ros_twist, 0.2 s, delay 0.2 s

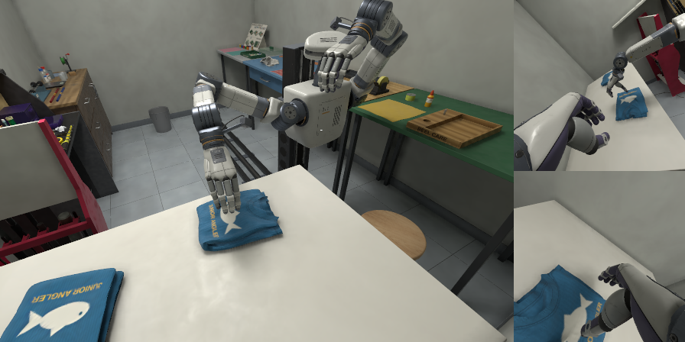R 376 -648 917, 10 -2 -99, 96 -24 10, 90, tips 15 -6 124, 21 96 125, 4 100 125, -13 101 122, -28 99 105. L 370 -306 1143, 5 -25 -97, -13 96 -25, 22, tips 15 -28 124, 21 -66 125, 4 -65 125, -13 -67 121, -28 -68 109. Base. Camera 853 -847 1362, -70 42 -58, 54 84 -5

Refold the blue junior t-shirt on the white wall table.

right_twist: {linear: {x: 0.035, y: 0.030, z: -0.007}, angular: {x: 0.03, y: 0.10, z: -0.03}}
right_gripper: {position: 0.053}
right_thumb: {thumb_x: 0.000, thumb_y: 0.035, thumb_z: 0.000}
right_index: {index_x: 0.000, index_y: -0.040, index_z: -0.001}
right_middle: {middle_x: 0.000, middle_y: -0.038, middle_z: 0.000}
right_ring: {ring_x: 0.000, ring_y: -0.034, ring_z: 0.000}
right_little: {little_x: -0.001, little_y: -0.075, little_z: 0.006}
left_twist: {linear: {x: 0.000, y: 0.000, z: 0.000}, angular: {x: 0.00, y: 0.00, z: 0.00}}
left_gripper: {position: 0.023}
left_thumb: {thumb_x: 0.000, thumb_y: 0.000, thumb_z: 0.000}
left_index: {index_x: 0.000, index_y: 0.000, index_z: 0.000}
left_middle: {middle_x: 0.000, middle_y: 0.000, middle_z: 0.000}
left_ring: {ring_x: 0.000, ring_y: 0.000, ring_z: 0.000}
left_little: {little_x: 0.000, little_y: 0.000, little_z: 0.000}
cmd_vel: {linear: {x: 0.000, y: 0.000}, angular: {z: 0.00}}
